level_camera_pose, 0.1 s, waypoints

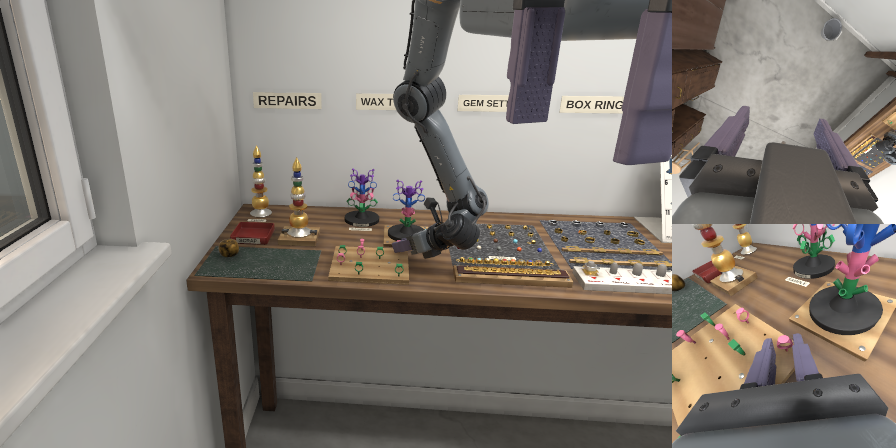R 175 604 1258, -57 49 66, 76 1 65, 27. L 148 67 314, 0 100 0, -25 0 97, 94. Base. Camera 628, 0 39 92, 100 1 0
R544651564443549566576501565027 L537517329500600500475500597094 B500500500

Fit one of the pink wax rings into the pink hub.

R546649562443548567576500565027
